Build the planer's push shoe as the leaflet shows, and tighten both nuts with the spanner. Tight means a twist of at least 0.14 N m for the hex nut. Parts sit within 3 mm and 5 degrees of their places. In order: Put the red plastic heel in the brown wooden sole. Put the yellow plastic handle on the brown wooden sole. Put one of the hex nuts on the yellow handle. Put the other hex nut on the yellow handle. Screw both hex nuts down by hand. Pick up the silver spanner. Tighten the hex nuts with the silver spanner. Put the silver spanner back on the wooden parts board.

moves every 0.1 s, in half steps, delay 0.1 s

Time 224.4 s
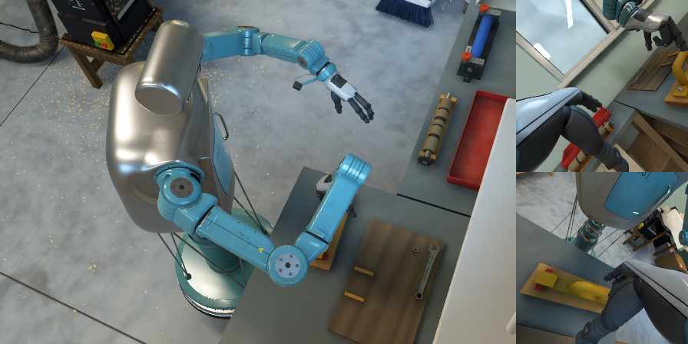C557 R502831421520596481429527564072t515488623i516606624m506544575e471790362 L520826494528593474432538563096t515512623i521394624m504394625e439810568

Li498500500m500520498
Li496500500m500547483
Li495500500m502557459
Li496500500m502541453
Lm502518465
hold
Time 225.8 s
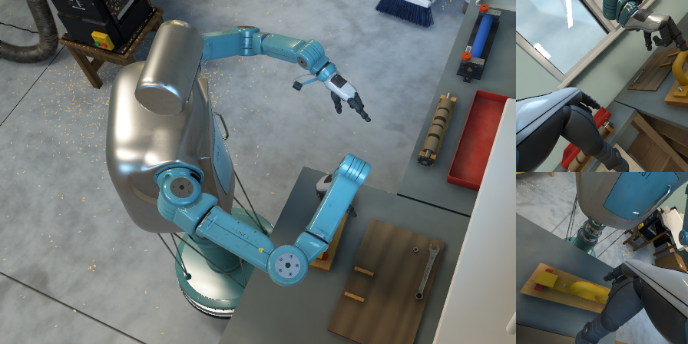C557 R502832421519596481430527566071t515489623i516605624m506544574e471790362 L520826494528593474432538563071t515512623i516395624m506457575e439810568

R524512490503524503500t500516500i499489501 Lt500488501i500516499
R537516486504534501500t500513497i500486500 Lt500487501i500512497
R548522480506544503500t500510492i500488496 Lt500489500i500510489
R555526476507552504500t501511484i500489489e494502491 Lt500494499i500511484
R558526476508556503500t501509485i501488483 Li501511486
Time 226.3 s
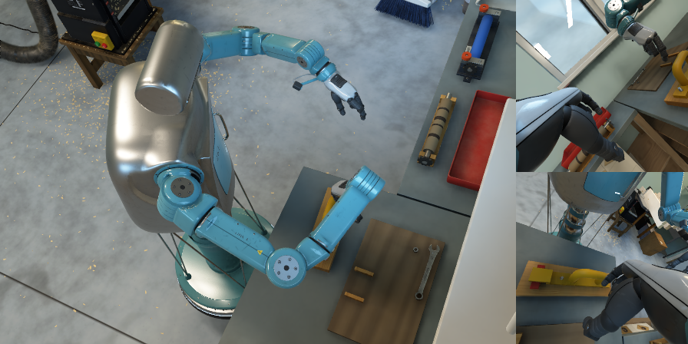C557 R513837417509598481455521587040t516510617i515586621m506544574e469791361 L520826494528593474432538563044t515496625i516418616m506457575e439811568

R558526476507556501500t501510489i501490486 Lt500496494i501510492
R555526476507554501500t501511495i502490492 Lt500490487i501510498
R555526476508554500500t501511499i501490498 Lt500489483i500505499
R555526476507554499500t500504500i500495500 Lt501490487i501505500
R557526475507554499500i501495500 Lt501491493i501504500
